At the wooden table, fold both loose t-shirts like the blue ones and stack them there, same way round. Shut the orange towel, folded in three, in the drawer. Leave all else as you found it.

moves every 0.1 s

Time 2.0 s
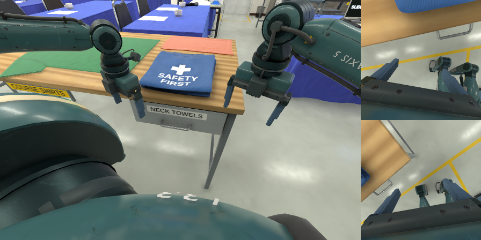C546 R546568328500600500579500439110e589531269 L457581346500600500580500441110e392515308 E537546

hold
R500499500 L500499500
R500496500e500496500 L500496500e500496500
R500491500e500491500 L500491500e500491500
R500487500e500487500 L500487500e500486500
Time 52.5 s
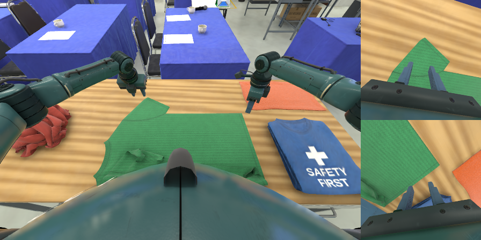C552 R576620367504600494544504590038e601554301 L449621388500595531600500499038e410557307 E500552

R501496506502482503500 L501497507504500500500
R501496505502482502500 L501497507504500499500
R501496506502482502497 L501497507504500499500
R500496506502481502497 L500497507504499500500
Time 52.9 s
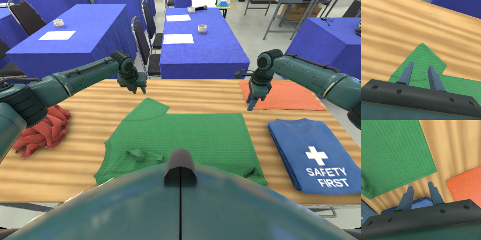C552 R576619369502600498517502599037e602553300 L449620391501593537600500499038e410557307 E500552

R500497506501483502500 L501497507504500500497
R501498503501490502500 L501498504
R500499501 L500499501501500500500
R500500500500500500500
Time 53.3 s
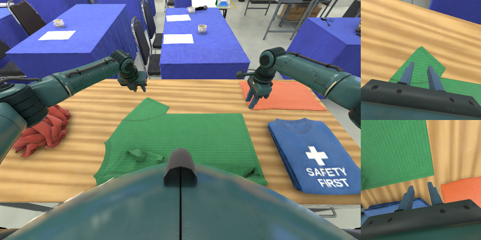C552 R577618371500600500501500600035e602553300 L450619393501592540600500499035e410557307 E500552

hold
hold
hold
hold
R500505500e500501501 L500505500e500503501
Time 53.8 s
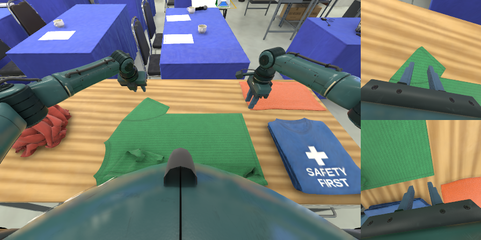C552 R576618371500600500501500600035e602553300 L450619393501591540600500499035e410557307 E500552

R500512500e500509501 L500512500e500511501
R501519500e500518500 L500519501e501519500
R501525500e499522500 L500524501e502522500
R500525500e499521500 L500524500e501521500
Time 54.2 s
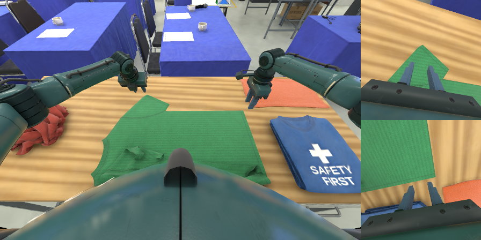C552 R577619371500600500501500600035e602554301 L450620393501592540600500499035e411558307 E500552

R499521500e500520500 L500521500e500519500
R500518500e500520500 L500519500e500519500
R500517500e500518500 L500517500e500518500
R500517500e500517500 L500517500e500517500
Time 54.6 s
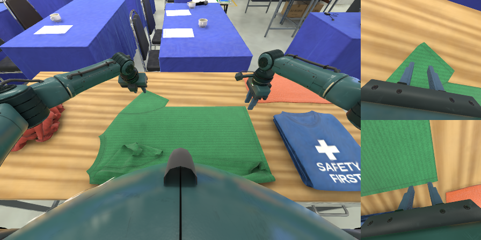C552 R577620371500600500501500600035e602554301 L450621393501591540600500499035e411558307 E500552

R500517500e500517500 L500517500e500518500
R500514500e501516500 L500514500e499516500
R500508500e502511500 L500507500e498511501
Re501504500
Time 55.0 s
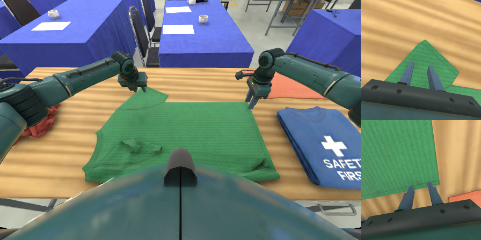C552 R576618371500600500501500600035e602552301 L450619393501591540600500499035e410556307 E500552

hold
hold
R500501500
L500502500
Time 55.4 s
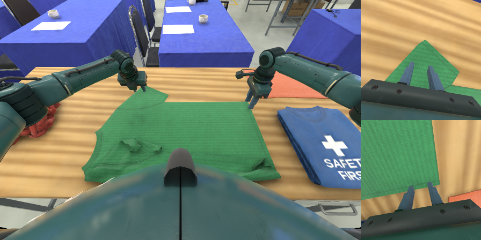C552 R576618371500600500501500600035e602552301 L450619393501591540600500499035e410556307 E500552

R501504505500499500500 L501506508501500500500
R501510511 L502510519503500500500
R501514515 L503513526504500501500
R501513515 L503513526504499501500
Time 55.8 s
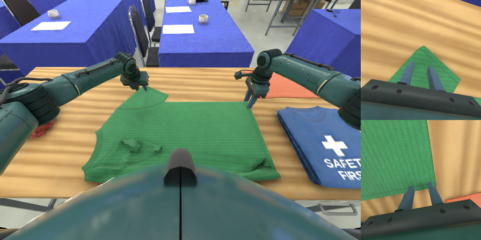C552 R577621375500600500500500600035e597553303 L450623400500590543600500499035e417558309 E500552

R501508510 L503509517
L501503506501500500500
R500500501
hold
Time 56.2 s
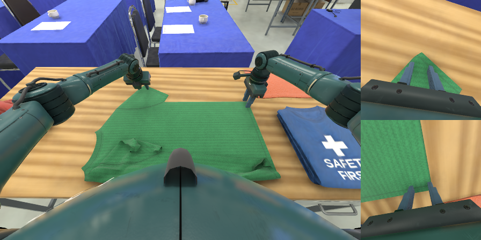C552 R577623378500600500500500600035e594554305 L451625404500589545600500500035e423559311 E500552

hold
R501503500 L500504501
R503506500 L499507502
R502506501 L499506502
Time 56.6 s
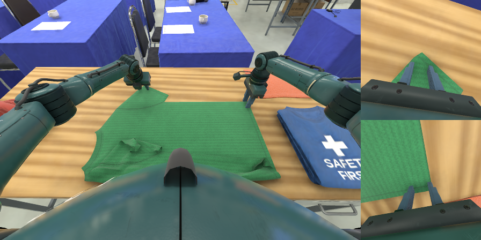C552 R578625378500600500500500600035e593555305 L451626404500589545600500500035e424560311 E500552

hold
R500500500
hold
hold
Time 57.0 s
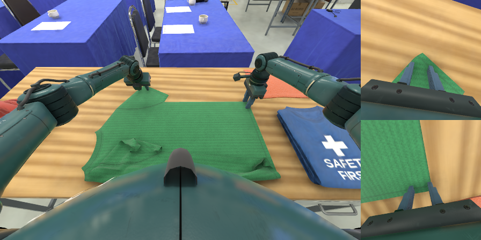C552 R578625378500600500500500600035e593555305 L450627405500589545600500500035e425560311 E500552

R500502500 L500501501
R500503500 L500502501
R500503500 L501502501
R500503500 L500502501
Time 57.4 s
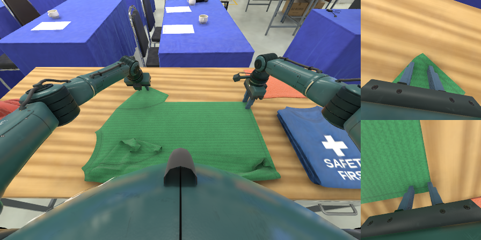C552 R578626378500600500500500600035e593556306 L451628405500589545600500500035e426560311 E500552

R500504500 L500502501
R500505500 L500503501
R500505500
hold
hold
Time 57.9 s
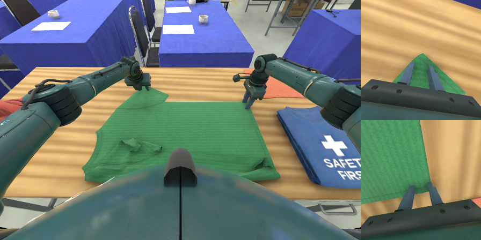C552 R578627378500600500500500600035e592556306 L451628405500589546600500500035e427560312 E500552

R500505500499500500495 L500503501500500500495
R500504499
R500504497500500500492 L500504501500500500494
R500505496
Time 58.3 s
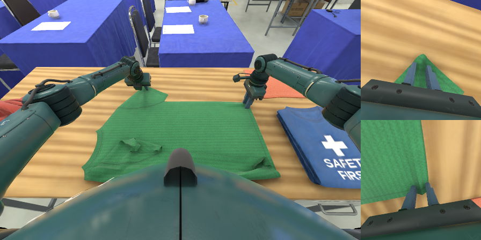C552 R578626378500600500500500600024e593556306 L451628406500589546600500500024e427560312 E500552

R500505497499500500494 L499503500499500500494
R500505496 L499504500
R500504497499500500493 L500504500499500500493
R501504496
